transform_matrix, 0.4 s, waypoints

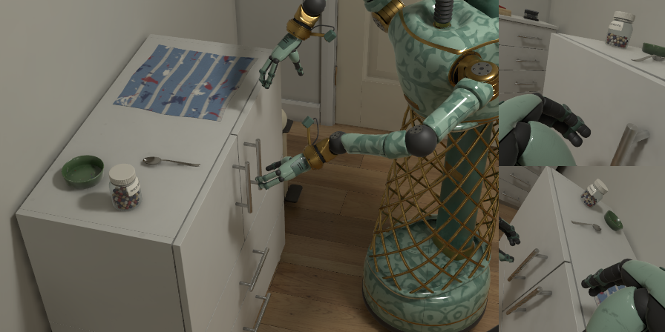R 437 -127 955, 0 0 -100, 100 0 0, 81, tips 13 -10 103, 18 89 104, 3 90 105. L 566 3 790, 48 -70 -53, -83 -56 -1, 36, tips 13 -15 104, 18 -64 105, 4 -64 105. Camera 1271 1394 2129, -33 -69 -64, -88 46 -5
right matrix: -0.001 1.000 -0.003 0.437 1.000 0.001 0.000 -0.127 0.000 -0.003 -1.000 0.955; gripper: 0.081; thumb: 0.013 -0.010 0.103; index: 0.018 0.089 0.104; middle: 0.003 0.090 0.105
left matrix: 0.292 -0.829 0.476 0.566 -0.442 -0.559 -0.702 0.003 0.848 -0.006 -0.530 0.790; gripper: 0.036; thumb: 0.013 -0.015 0.104; index: 0.018 -0.064 0.105; middle: 0.004 -0.064 0.105

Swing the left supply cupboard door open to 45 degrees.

right matrix: -0.002 1.000 -0.003 0.437 1.000 0.002 -0.001 -0.127 -0.001 -0.003 -1.000 0.955
left matrix: 0.292 -0.815 0.500 0.579 -0.409 -0.579 -0.706 -0.016 0.865 0.002 -0.502 0.778; gripper: 0.037
